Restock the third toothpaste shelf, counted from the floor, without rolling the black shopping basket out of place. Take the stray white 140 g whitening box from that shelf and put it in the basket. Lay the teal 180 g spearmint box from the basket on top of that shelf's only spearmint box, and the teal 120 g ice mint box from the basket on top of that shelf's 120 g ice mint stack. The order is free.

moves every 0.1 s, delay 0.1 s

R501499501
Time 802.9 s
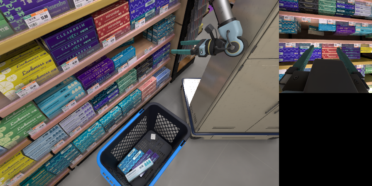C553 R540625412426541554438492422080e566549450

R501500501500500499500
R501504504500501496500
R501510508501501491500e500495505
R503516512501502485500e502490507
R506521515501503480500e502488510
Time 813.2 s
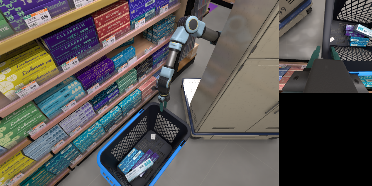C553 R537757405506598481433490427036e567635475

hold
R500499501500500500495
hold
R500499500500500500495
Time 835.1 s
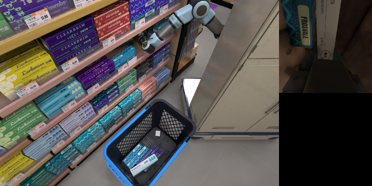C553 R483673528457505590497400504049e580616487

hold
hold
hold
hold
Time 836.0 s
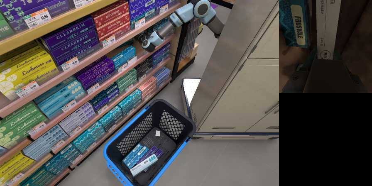C553 R483669528457504590498400504049e581615488

R500498501500500501500
R501498500
R502497498
R506490489500501502500
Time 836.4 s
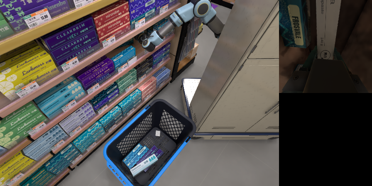C553 R483669528457504590499400504049e582615488

R511482478500501503500
R516479469500500504500
R520480466500499503500
R526486461499499501500
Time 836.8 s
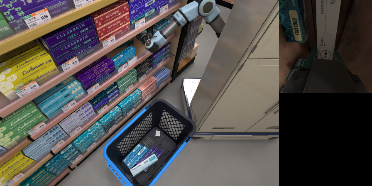C553 R489662518457502590503400504049e585611484

R530493458498498500500
R533497455498497500500
R534498456498497499500e518486488
R532498455498497498500
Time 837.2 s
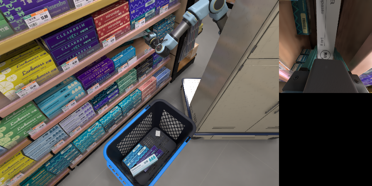C553 R502660500453504588502400506049e594603478

R531499455497496498500
R529501453495493497500e518489493
R526503452494491495500e515490499
R516509453495489493500e509494497
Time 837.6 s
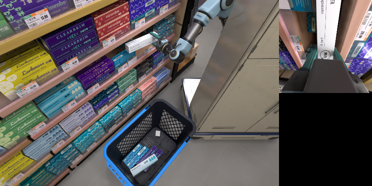C553 R515660481446511583496401511049e602598474

R506515454496488490500e504498494
R494520459497487487500e494504497
R485523466498487487500e484510505
R481525470498488487500e481512506
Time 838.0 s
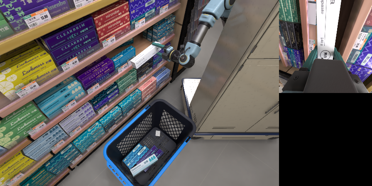C553 R517667462435525572478403513049e604597473

R480525471498488486500e483512502
R481524471499487486500e485511500
R483525472499487486500
R486525471499488486500
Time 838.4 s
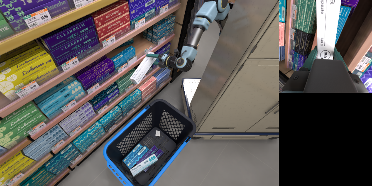C553 R509678449430540559456411507049e596602474

R488525470498488486500
R490525470498487486500
R493524471499487486500
R495524471499488486500
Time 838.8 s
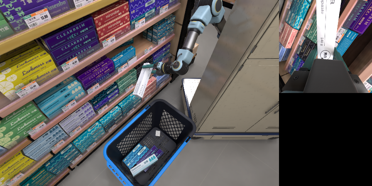C553 R504690437431555546437423498049e590607473

R496525470498488486500e483516501
R497524471498488486500
R499522472499488487500
R502521472499487487500
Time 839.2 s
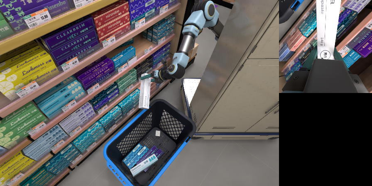C553 R503700424437570534423438486049e583614472

R504521473498487486500
R506520474498488486500
R507519474499488486500
R509519475499488486500e484522499
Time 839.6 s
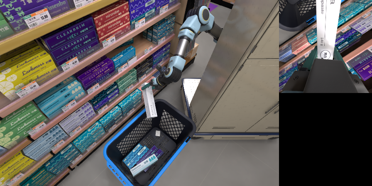C553 R505710412448582523416455471049e577621471

R510518476498488485500e484523500
R510516478498488486500
R512514477499487486500
R513513479499488486500
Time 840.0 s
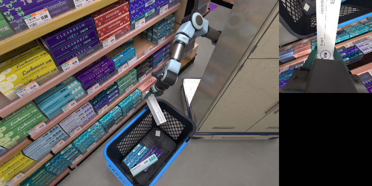C553 R510718402463592514415473455049e571630469

R514511481499488485500
R515510482498488486500
R516509482498488486500
R515508484499489487500
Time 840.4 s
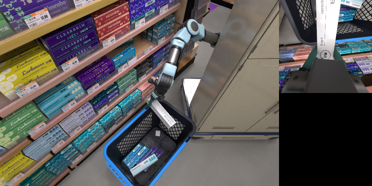C553 R516723394482598509421491440049e567638466

R514507486499490488500
R511505490499492490500
R508503493500495493500
R504501495500498496500
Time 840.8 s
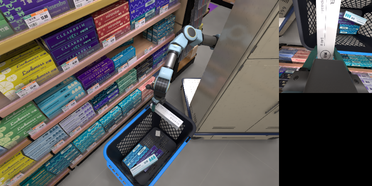C553 R521726389497600507429503430049e564645462

hold
R500499500499500500500
R501498501
hold
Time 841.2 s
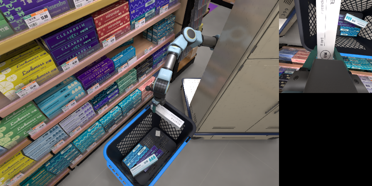C553 R522727388499600507430504429049e564647461

R500498500500499500500
R499500496500495501500
R498503492499491503500e499504498
R498504488499487505500e499504498
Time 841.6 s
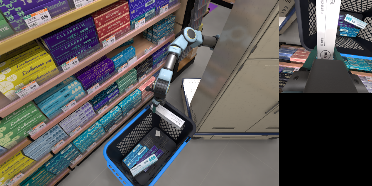C553 R522727387497600507434504425049e564647461

R498505486499484506500
R498505485499483507500
R498506485498483507500
R498505485498482506500
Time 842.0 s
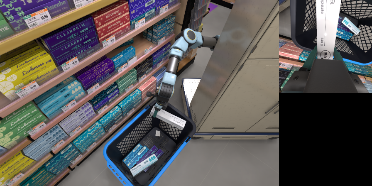C553 R521730381486599504453497412049e564648459

R498505485499482506500
R498505485499483507500
R498506484499483507500e499505498
R498508483498483506500
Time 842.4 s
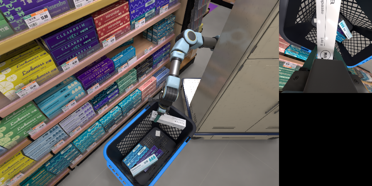C553 R520733374476597498478492403049e565648457

R499510483498483506500
R499512483499483507500
R500516482499482507500
R501519481499482506500e495518497
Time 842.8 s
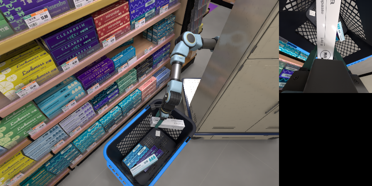C553 R519738367468594489504490401049e564651456

R501522481499483506500e492527500
R501524480499483506500e493528498
R501525480499483507500e496523496
R501525480499483507500e495529496
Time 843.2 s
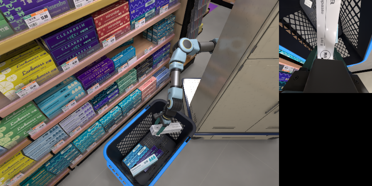C553 R520749358464591479531490405049e562661455

R502525480499483506500e495532497
R502527480498483506500e496532497
R503529480498482507500e497535498
R506532482499484506500e499534496
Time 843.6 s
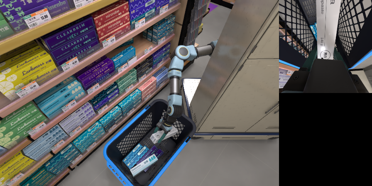C553 R521761349462586467555493417049e560673453

R508534484499486505500
R509530487499489504500e501534497
R507523493500492503500e501528502
R504512497e501515500
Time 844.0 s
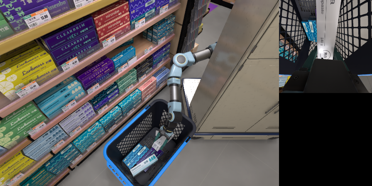C553 R524775343463583459570497429049e560687451

hold
hold
R500498501
hold
hold
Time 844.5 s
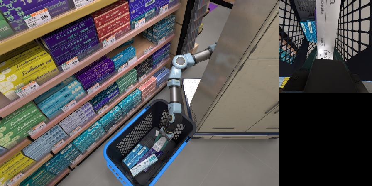C553 R524777342463583458572497430049e560691451

R500500500
R500506500e500506499
R501513501e500514501
R501520501e500519500
R500523500e500522499
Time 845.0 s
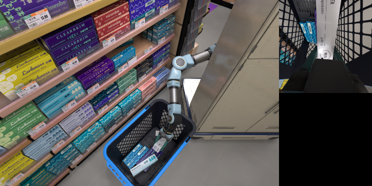C553 R524780342463583458572497430049e560694451

R500524500e500524499
R500520500e500522500
R500520501e500521500
R501518501e500519500
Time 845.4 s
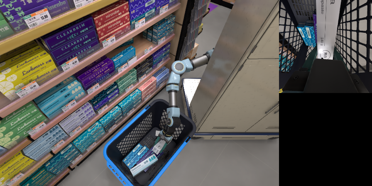C553 R524790342463583458571497430049e561704451

R500516500e500517500
R500518500e500519500
R500519500e500520500
R501517501e499519500
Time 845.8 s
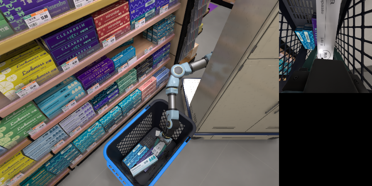C553 R524799342463583458571497430049e561713451

R501512500e499516502
R500505500
hold
hold
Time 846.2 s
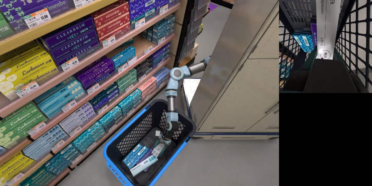C553 R524805342463583458571497430049e560720451

hold
hold
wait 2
R500500501
R500501501
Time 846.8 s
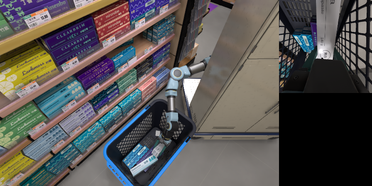C553 R524805342463583458571497430049e560719451

R500502500
R501502500e500504500
R501503500e500506501
R500503501e500505502
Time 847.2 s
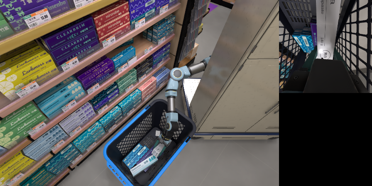C553 R524806342463583458571497430049e560720451

R500503500e500504500
R500503500e500504500
R501503500e500505500
R500502500
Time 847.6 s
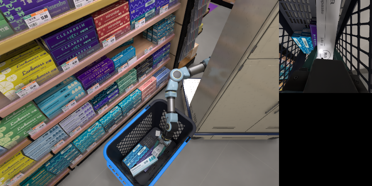C553 R524808342463583458571497430049e560723451

R501504500e500504499
R500502500e500503500
R500501501
R500497500
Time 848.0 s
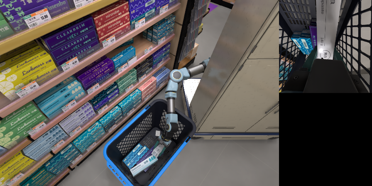C553 R524810342463583459572497430049e560724451

hold
hold
hold
hold
R500499500500500500515
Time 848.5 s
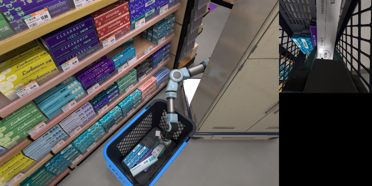C553 R524809342463583458571497430049e560724451

hold
hold
hold
hold
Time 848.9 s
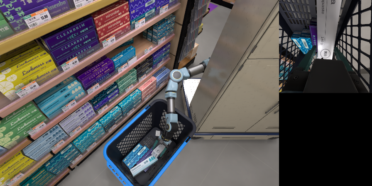C553 R524809342463583458571497430064e560724451

hold
R502485502
R504470505
R502459510501500500500e495473514
R499460513502500499500e497474515
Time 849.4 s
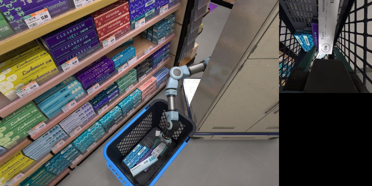C553 R525801344462583459571497430064e560719453

R486470518504501497500e498479513
R476483520505501496500e499488508
R475491518505501497500e499497503
R482495513503502497500
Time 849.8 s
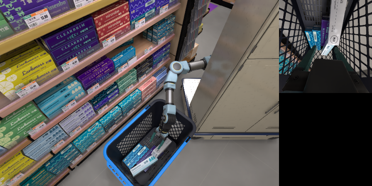C553 R518791351465587464571499429064e558711458

R491498507498512494500
R497499503492524491500
R500499500486535487500e499507501
R500499500483543485500
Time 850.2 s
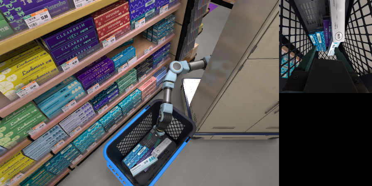C553 R515790354467588467551487415064e558711458

R500499500482547483500
R500498500481548482500e499510503
R500499501481549482500
R500500501481550482500
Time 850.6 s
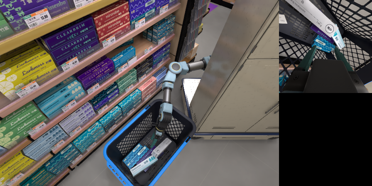C553 R515790354467588466480459411064e558714460

R500498499481550482500
R500499500481550482500
R500499500481550482500
R500499500480550482500
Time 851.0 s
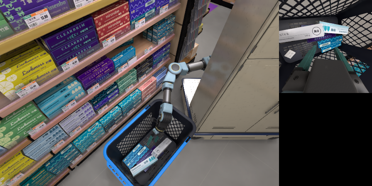C553 R515790354466588467418455464064e558716460

R500499500480550482500e501533506
R500499501481549482500
R500501501483544484500e502522503
R500498500486536487500
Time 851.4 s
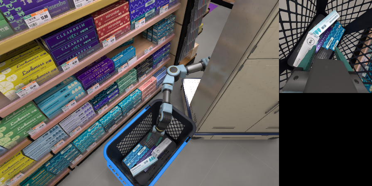C553 R514790354466588467410480539064e558726462

R501499500490527490500
R500498500493519493500
R500499499496510496500e501506500
hold
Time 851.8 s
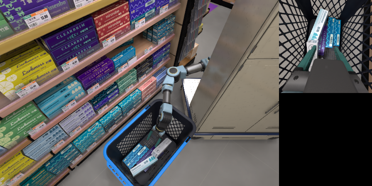C553 R515790354467588467429499570064e558728461

hold
hold
R494501506498500499497
R487502511497500498496
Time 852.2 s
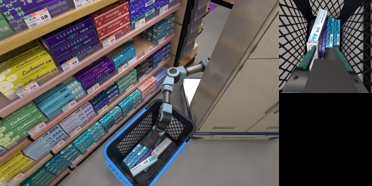C553 R514790354467588467429500571064e558730461

R485502512497501498500
R488501510498501498500
R493500506499500499500
hold
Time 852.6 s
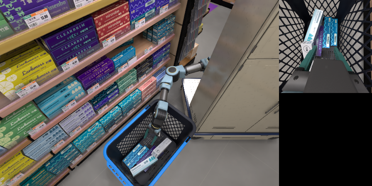C553 R509791358470588464430505571060e558731465

hold
hold
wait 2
R501499500e498487499
Re497474499
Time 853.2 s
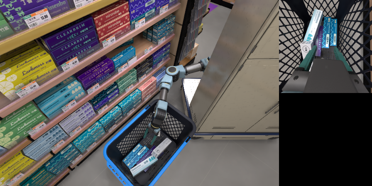C553 R508791358470588464430505571060e558731466

Re497467496
Re499465496
R500499500
hold
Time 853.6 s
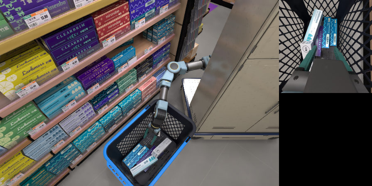C553 R508791358469588464430505571060e557718465

hold
hold
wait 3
R501501500
R502508498500499499500e500500494
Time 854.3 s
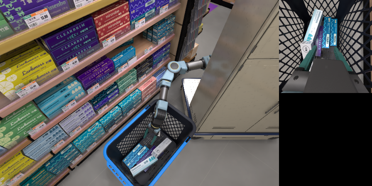C553 R508791358469588464430505571060e557717464

R503520495501499498500e502500487
R503530494e503499482
R501535494500500499500e504497478
R497534496e505496477
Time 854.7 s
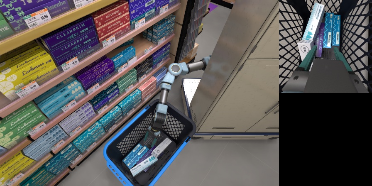C553 R510802356472589464430506571060e558717460

R492526497e506496478
R490518498499501502500e504497481
R493510499e503498488
R497504500
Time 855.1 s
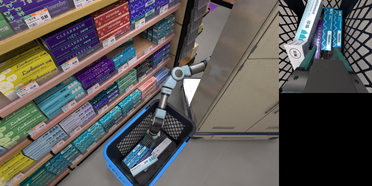C553 R506812355470588464430506571060e560716450

hold
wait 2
R500500500
R500505500e500506499
R500513500e500513499
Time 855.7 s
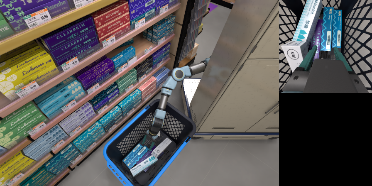C553 R506813355470588464430506571060e561716449

R500517500e500517500
R500514500e500515500
Re500506501
R500500501
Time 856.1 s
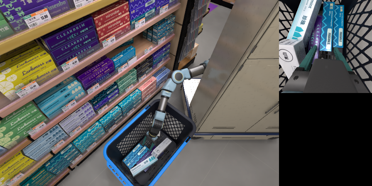C553 R506819355470588464430506571060e561722449

hold
R500500500
hold
hold
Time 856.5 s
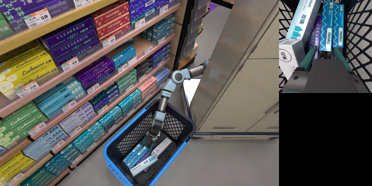C553 R506820355470588464430506571060e561722449

hold
R500500500
R500502500
R500503500e500505501
R500503500e500504501
R500503501e500503501
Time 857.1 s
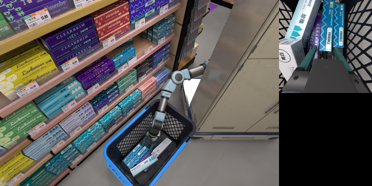C553 R506821355470588464430506571060e561723449

R500501500e500502500
R500502500e500503500
Re499503500
hold
